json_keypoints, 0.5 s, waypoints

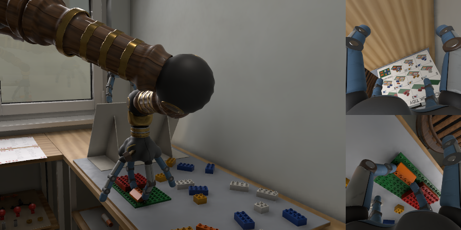R 472 -156 46, 0 0 -100, 0 100 0, 57, tips 0 -38 178, 121 0 175, 0 39 178, -121 0 176. L 725 555 253, 10 -23 -97, 92 38 0, 195, tips 0 110 179, 110 0 179, 0 -110 179, -110 0 179. Base. Camera 33 -1056 469, 52 84 -18, 85 -52 2
{"right": {"points": [472.3, -155.9, 165.9, 471.8, -194.2, 45.9, 472.1, -117.6, 45.9], "thumb": [0.0, -37.6, 177.7], "index": [121.0, 0.0, 175.3], "middle": [0.3, 38.6, 177.7], "ring": [-120.6, 0.0, 175.6]}, "left": {"points": [712.7, 582.4, 369.5, 824.2, 596.4, 253.8, 625.3, 513.7, 252.8], "thumb": [0.0, 109.7, 178.8], "index": [109.8, 0.0, 178.8], "middle": [0.0, -109.8, 178.8], "ring": [-109.8, 0.0, 178.8]}, "base": [0.0, 0.0, 0.000]}

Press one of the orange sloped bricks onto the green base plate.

{"right": {"points": [473.5, -154.1, 153.9, 473.2, -185.4, 33.9, 472.8, -123.0, 33.8], "thumb": [0.0, -12.8, 165.2], "index": [120.7, 0.0, 175.5], "middle": [0.4, 0.5, 157.7], "ring": [-120.4, 0.0, 175.7]}, "left": {"points": [713.0, 583.1, 369.3, 825.0, 595.5, 254.0, 625.2, 515.2, 252.3]}, "base": [0.1, 0.3, 0.000]}
